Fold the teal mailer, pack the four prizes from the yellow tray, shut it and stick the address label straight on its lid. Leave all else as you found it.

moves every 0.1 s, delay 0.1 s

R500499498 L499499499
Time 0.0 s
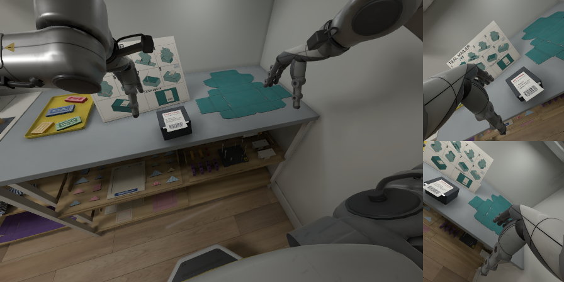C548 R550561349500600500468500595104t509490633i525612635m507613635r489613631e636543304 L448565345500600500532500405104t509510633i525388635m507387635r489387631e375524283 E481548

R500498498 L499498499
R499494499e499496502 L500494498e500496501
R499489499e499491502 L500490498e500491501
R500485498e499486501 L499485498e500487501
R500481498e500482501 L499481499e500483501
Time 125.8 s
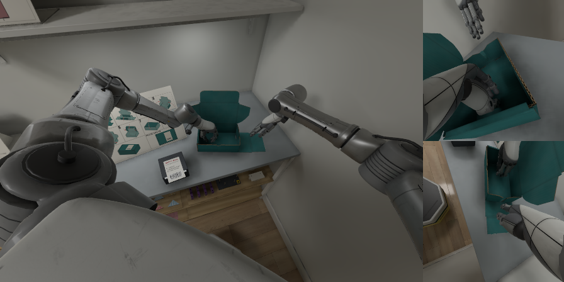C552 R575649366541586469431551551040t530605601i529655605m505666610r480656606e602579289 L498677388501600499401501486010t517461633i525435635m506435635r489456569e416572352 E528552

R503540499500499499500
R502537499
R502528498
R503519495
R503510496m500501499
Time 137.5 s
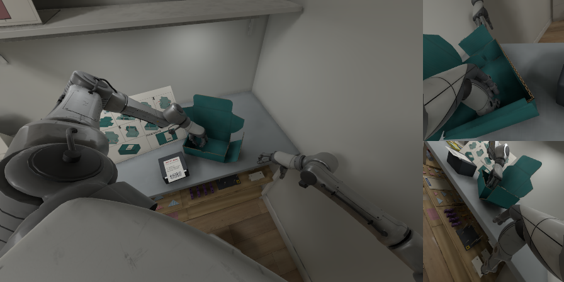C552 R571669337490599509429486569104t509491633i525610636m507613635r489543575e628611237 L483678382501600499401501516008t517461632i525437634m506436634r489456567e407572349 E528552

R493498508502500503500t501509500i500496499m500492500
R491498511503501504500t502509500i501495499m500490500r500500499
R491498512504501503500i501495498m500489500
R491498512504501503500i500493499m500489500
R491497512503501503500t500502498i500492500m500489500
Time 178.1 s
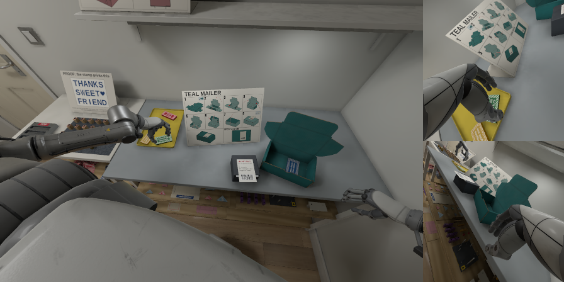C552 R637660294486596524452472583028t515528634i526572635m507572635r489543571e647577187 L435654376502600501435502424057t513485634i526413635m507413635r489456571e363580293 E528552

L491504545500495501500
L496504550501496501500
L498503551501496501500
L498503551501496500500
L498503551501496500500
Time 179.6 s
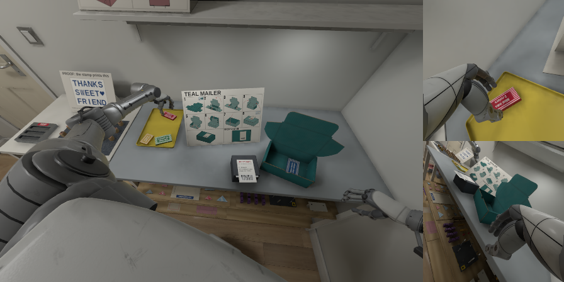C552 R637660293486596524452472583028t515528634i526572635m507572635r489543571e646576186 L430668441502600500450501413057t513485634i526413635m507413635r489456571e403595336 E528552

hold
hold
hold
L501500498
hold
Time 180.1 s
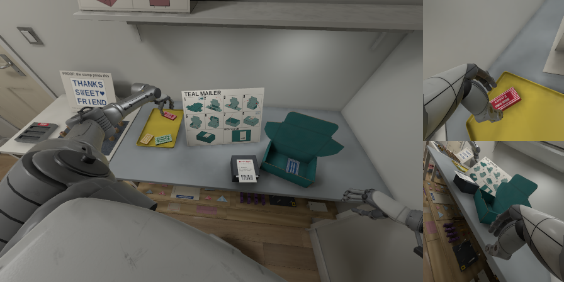C552 R637660293486596524452472583028t515528634i526572635m507572635r489543571e646577186 L430668441501600501450501413057t513485634i526413635m507413635r489456571e403595336 E528552

L501499498
hold
hold
L500508500501501500500
L500518500501502501500
L500521499
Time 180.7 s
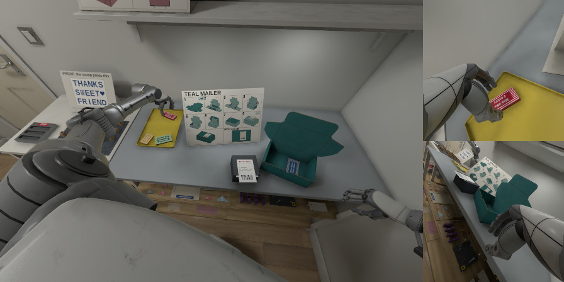C552 R637660293486596524452472583028t515528634i526572635m507572635r489543571e647577186 L430669441501600501450502414057t513485634i526413635m507413635r489456571e403596336 E528552

L500518499
L500510499501500500500
hold
hold
Lt500498500i500502500m500502500
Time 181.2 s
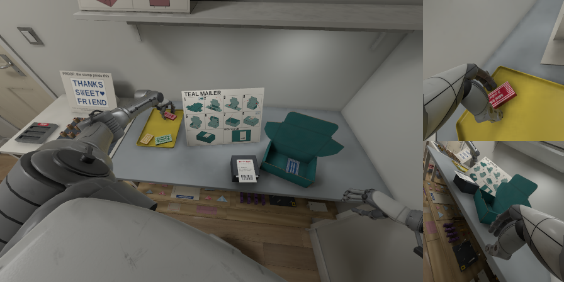C552 R637660293486596524452472583028t515528634i526572635m507572635r489543571e646577186 L430677442500600502449502414057t513485634i526413635m507413635r489456571e408599337 E528552

Lt501495500i500505500m500505500
hold
Li500505500m500505500
Lt501495500i500505500m500505500
Li500505500m500505500
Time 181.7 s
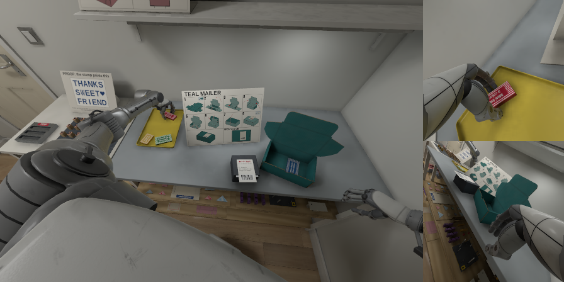C552 R637660293486596524452472583028t515528634i526572635m507572635r489543571e646577186 L430677442500600502449502414048t513483634i526419635m507419635r489456571e408599337 E528552

Lt501495500i500505500m500505500
Lt501495500i500505500m500505500
L500501499t501495500i500505500m500505500
Lt501495500i500505500m500505500
Lt500498500i500505500m500505500
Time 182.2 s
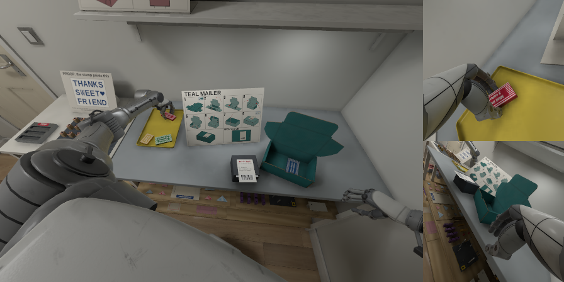C552 R637660294486596524452472583028t515528634i526572635m507572635r489543571e646577187 L430677442500600502449502414038t513481634i526426635m506426635r489456571e408599338 E528552

Lt500495499i500501499m500501499
Lt501489498i499502499m500503498r500500498
Lt501483497i499504499m500504498r500500497
Lt501483497i499506499m500506498r500500497
Lt501484497i499507498m500507498r500500497
Lt501484497i499508498r500500497
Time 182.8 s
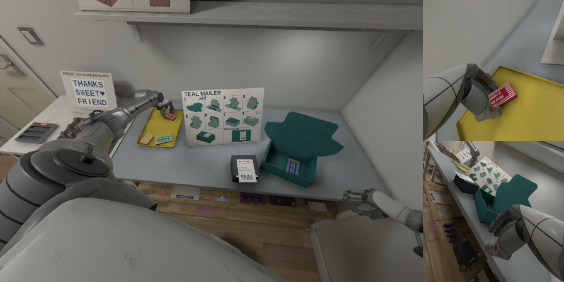C552 R637660294486596524452472583028t515528634i526572635m507572635r489543571e646577187 L430677442500600502449502414035t514479634i525427635m507427635r489456568e408599338 E528552

Lt501484497r500500497
Lt501484498r500499497
L500498499t501484498r500499497
L500488499t501484498r500499497
L500477498t501484497r500499497
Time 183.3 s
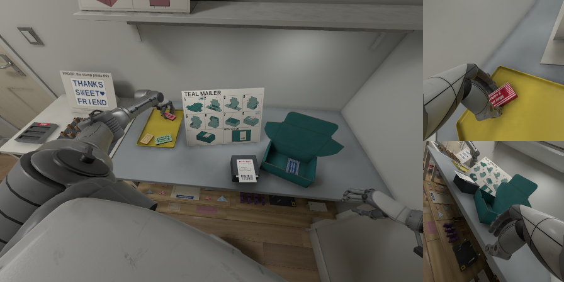C552 R637660293486596524452472583028t515528634i526572635m507572635r489543571e646577186 L430676441500600502449502414035t514479634i525427635m507427635r489455563e408599337 E528552

L499471494t501484497
L500473488500501499500t501484497r500499499
L500479476500502499500t501484497r500499499
L501485463500503500500t501484497
L501489453500503500500t501484497
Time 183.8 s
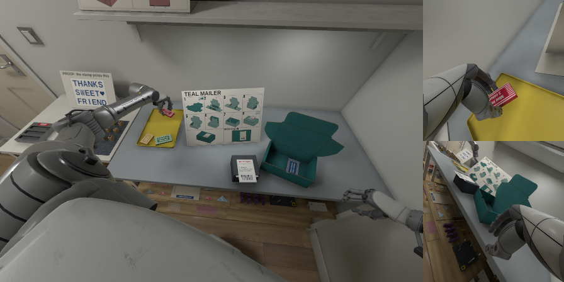C552 R637660293486596524452472583028t515528634i526572635m507572635r489543571e646577186 L430664434500600502447502415035t514479634i525427635m507427635r489454560e396594331 E528552

L502490448499504499500t501484497
L502491446499504499500t501484497
L502492446499504499500t501484497
L502493446499504499500t501484497
L502492447499504499500t501484497i500507499
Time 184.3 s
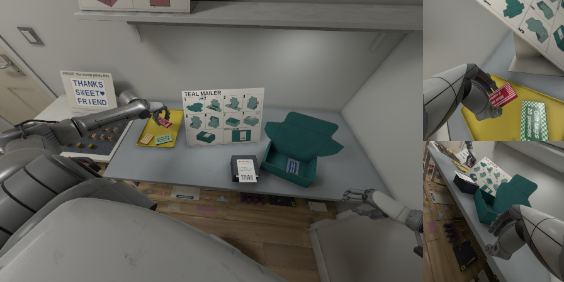C552 R637660293486596524452472583028t515528634i526572635m507572635r489543571e647577186 L431659407500600503442503419035t514479634i525427635m507427635r489454560e376588313 E528552

L502492446499504499500t500484497
L503493446499504499500t500484497
L505493449499505499500t500485497i499507498
L510493454499505500500t500485497
L521494465499506500500t500484497
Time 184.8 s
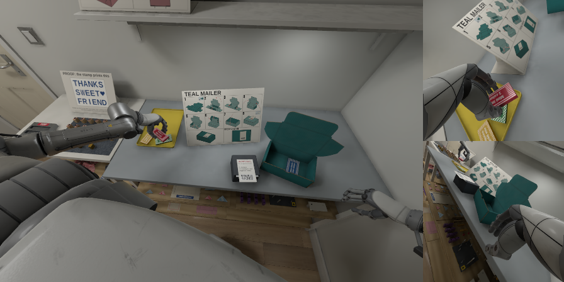C552 R637660294486596524452472583028t515528634i526572635m507572635r489543571e647577187 L434655380501600503436503423035t514479634i526427636m507427635r489454560e364580296 E528552

L533496476499507500500t500484497
L544497486499508499500t501484497
L550498492499508499500t501484497
L552498493499508500500t501484497
L552497493500509500500t501485497
